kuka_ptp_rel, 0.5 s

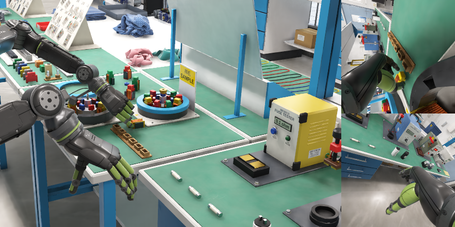R joints 96 97 -81 128 -105 74 -138, 381 -401 192, 1 0 -100, 99 -16 0, 96, tips 15 -12 123, 21 106 124, 4 106 125, -13 107 122, -28 104 102. L joints 80 75 -103 104 95 -16 -71, 515 323 24, 63 15 -76, -23 97 0, 20, tips 15 -22 124, 15 -72 125, 7 -43 74, -10 -40 66, -22 -39 60. Torso joints 380. Base. Camera 335 -1310 733, 18 91 -38, 98 -18 3

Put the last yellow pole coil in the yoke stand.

L: PTP_REL {A1 -0.78, A2 -0.38, A3 -0.07, A4 -0.51, A5 0.29, A6 0.76, A7 -0.61}
L: GRIP(19.4)
L: SET_thumb({thumb_x -0.5, thumb_y -2.9, thumb_z 0.3})
L: SET_index({index_x -0.6, index_y 2.0, index_z -0.3})
